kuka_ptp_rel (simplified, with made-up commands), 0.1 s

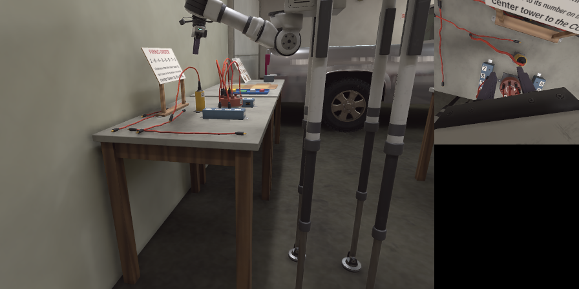R joints -22 113 81 97 -105 -98 -106, 694 -237 1123, 16 7 -98, 47 -88 1, 44. Torso joints 664. Base. Camera 195 1185 1102, 26 -92 -31, -97 -26 -3

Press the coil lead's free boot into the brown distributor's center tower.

PTP_REL {A1 -4.41, A2 -1.75, A3 -1.07, A4 3.40, A5 1.74, A6 1.17, A7 8.22}
